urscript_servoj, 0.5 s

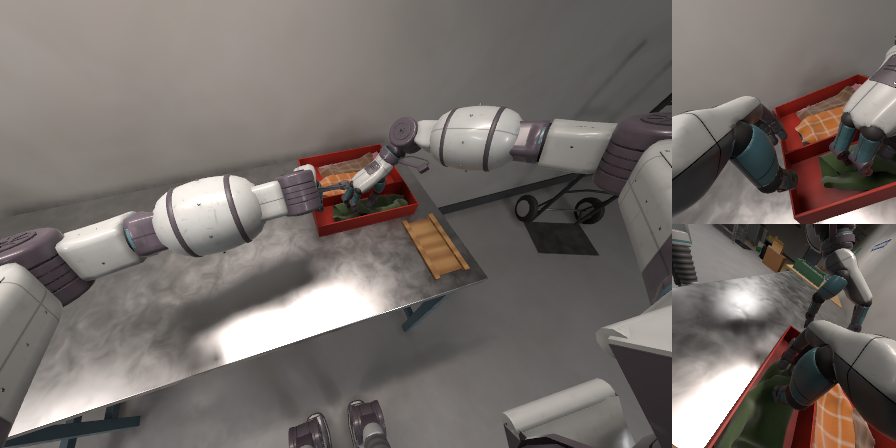R joints 91 55 -96 90 124 -57 -82, 639 -229 61, -2 8 -100, -16 98 9, 30, tips 22 33 153, 30 83 154, 6 83 154. L joints 81 29 -87 114 17 -80 97, 665 -81 116, 17 -20 -96, -98 -9 -16, 60, tips 21 -18 153, 30 -98 155, 6 -98 155. Torso joints 512. Base. Head -14 54. Camera 164 -18 673, 56 -14 -81, -25 -97 0
servoj([1.5954, 0.9586, -1.6783, 1.5752, 2.1726, -0.9933, -1.4382]) # right
rq_move(191) # right
set_thumb([0.022, 0.033, 0.153]) # right
set_index([0.030, 0.083, 0.154]) # right
set_middle([0.006, 0.083, 0.154]) # right
servoj([1.4096, 0.4998, -1.5104, 1.9810, 0.3023, -1.3931, 1.6882]) # left
rq_move(127) # left
set_thumb([0.021, -0.018, 0.153]) # left
set_index([0.030, -0.098, 0.155]) # left
set_middle([0.006, -0.098, 0.155]) # left
set_torso([0.512])
set_base([0.000, 0.000, 0.0000])
set_head([-0.2502, 0.9512])

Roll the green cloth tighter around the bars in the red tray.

servoj([1.5870, 0.9285, -1.6749, 1.5424, 2.1703, -1.0428, -1.4927]) # right
set_thumb([0.021, 0.033, 0.153]) # right
rq_move(126) # left
set_middle([0.006, -0.099, 0.155]) # left
set_head([-0.2481, 0.9511])
